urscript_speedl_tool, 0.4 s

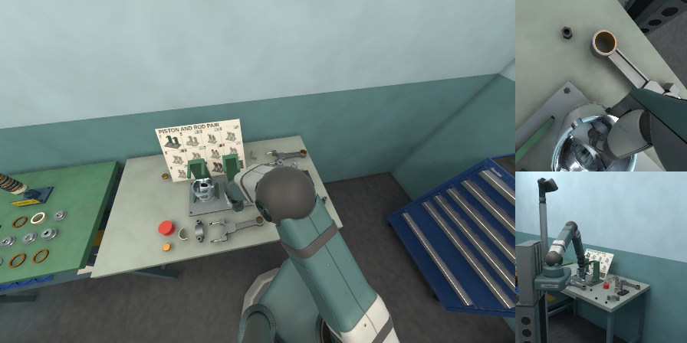R -103 768 382, -22 65 73, 6 76 -65, 0, tips 16 45 122, 23 51 125, 5 41 122. Base. Head 40 55. Camera 842, 0 82 57, 100 0 0

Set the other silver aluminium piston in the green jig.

speedl(in_tool([0.001, 0.003, -0.022, -0.01, -0.02, -0.04]), a=5)
rq_move(244)
set_thumb([-0.006, -0.068, 0.017])
set_index([0.004, 0.058, 0.011])
set_middle([0.000, 0.049, 0.009])
set_base([0.000, 0.000, 0.000])
set_head([0.00, 0.00])
